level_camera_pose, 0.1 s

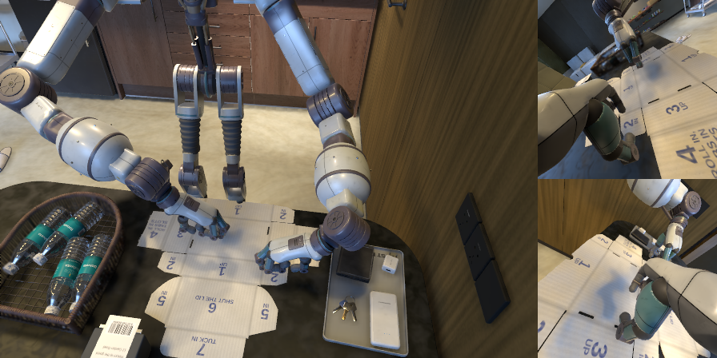R -188 871 661, -1 100 0, 97 1 -23, 31, tips 24 22 136, 24 94 138, 8 55 93. L 32 880 551, -14 99 0, 99 14 4, 31, tips 24 -23 135, 24 -94 138, 8 -54 93. Base. Camera 910, 0 70 72, 100 0 0
R453718415499600500597501477031t500500500i500500500m500500500 L508720388486599500599514504031t500500500i500500500m500500500 B500500500

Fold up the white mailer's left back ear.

R453719415i499500499 L508721387486599500599514504031t501500500
